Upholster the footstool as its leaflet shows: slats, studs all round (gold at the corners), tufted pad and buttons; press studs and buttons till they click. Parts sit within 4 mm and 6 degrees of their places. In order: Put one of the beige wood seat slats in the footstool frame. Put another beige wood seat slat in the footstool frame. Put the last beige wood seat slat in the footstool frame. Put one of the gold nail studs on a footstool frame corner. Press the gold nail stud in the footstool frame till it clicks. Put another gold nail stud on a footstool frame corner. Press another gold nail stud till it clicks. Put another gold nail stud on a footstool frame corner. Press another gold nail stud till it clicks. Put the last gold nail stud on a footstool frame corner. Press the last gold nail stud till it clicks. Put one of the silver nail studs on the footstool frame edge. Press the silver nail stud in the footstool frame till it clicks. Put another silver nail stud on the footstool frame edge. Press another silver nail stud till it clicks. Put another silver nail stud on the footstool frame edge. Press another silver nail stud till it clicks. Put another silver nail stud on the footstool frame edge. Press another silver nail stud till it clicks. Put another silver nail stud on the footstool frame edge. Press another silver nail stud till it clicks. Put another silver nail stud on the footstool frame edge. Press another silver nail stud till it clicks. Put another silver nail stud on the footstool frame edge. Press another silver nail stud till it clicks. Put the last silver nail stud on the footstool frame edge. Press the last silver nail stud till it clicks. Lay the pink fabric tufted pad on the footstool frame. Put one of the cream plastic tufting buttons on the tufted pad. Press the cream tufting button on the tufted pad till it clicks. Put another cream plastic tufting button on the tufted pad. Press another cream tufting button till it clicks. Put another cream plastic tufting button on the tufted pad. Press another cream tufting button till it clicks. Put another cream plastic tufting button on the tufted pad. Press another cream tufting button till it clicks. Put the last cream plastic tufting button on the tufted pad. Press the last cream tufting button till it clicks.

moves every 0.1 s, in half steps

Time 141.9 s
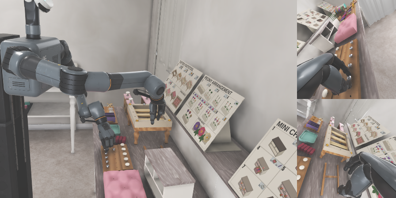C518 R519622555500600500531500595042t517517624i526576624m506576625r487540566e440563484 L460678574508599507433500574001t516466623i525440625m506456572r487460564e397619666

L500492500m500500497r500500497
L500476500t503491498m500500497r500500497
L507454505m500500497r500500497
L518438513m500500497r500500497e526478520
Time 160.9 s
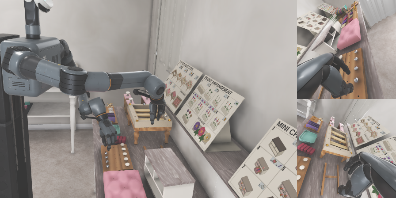C518 R519622555500600500531500595042t517517624i526576624m506576625r487540566e440563484 L462670564508599507433500574013t517474623i525433625m506456575r487459567e404621660

L494520497
hold
L501502502
hold
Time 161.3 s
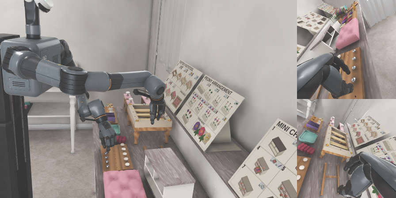C518 R519622555500600500531500595042t517517624i526576624m506576625r487540566e440563484 L462672564508599506433500574013t517474623i525433625m506456575r487459567e402621659

hold
L499508498
L500518500
L500524500
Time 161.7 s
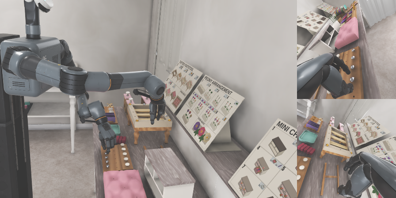C518 R519622555500600500531500595042t517517624i526576624m506576625r487540566e440563484 L462675564508599506433500574013t517474623i525433625m506456575r487459567e402622659

L500524500
L500520500
L500512500
hold
